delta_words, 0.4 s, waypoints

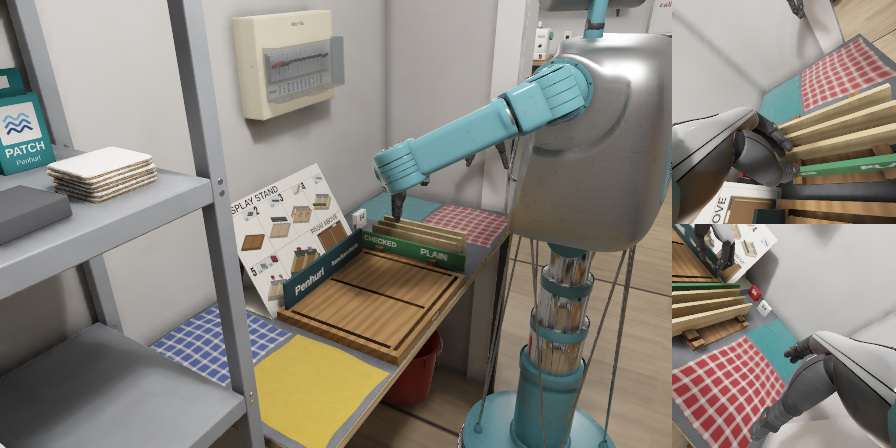R 462 530 1552, 0 100 0, -92 0 40, 96, tips 15 -12 123, 21 106 124, 4 106 125. L 154 603 1342, 0 100 0, -10 0 -99, 20, tips 15 -29 124, 21 -64 125, 5 -65 125. Base. Camera 742, -2 42 91, 100 4 0

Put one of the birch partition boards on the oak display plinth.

R right 0 L right 87 down 26 away 78 cw 27t500500500i500500500m500500500 B500500500
